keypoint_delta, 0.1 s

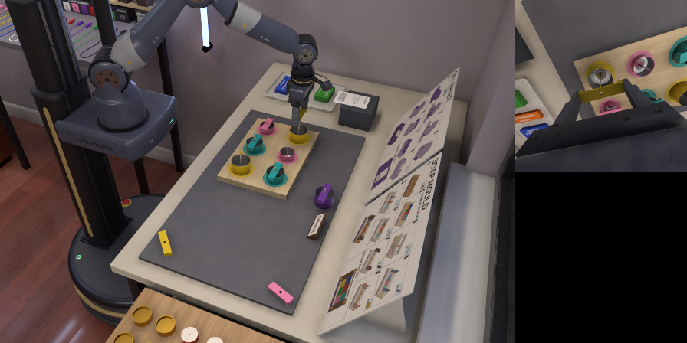R 133 845 1203, 0 100 0, -38 0 -93, 77. Base. Camera 971, 0 67 74, 100 0 0

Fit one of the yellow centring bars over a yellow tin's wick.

R501510501499500496502500506 B500500500
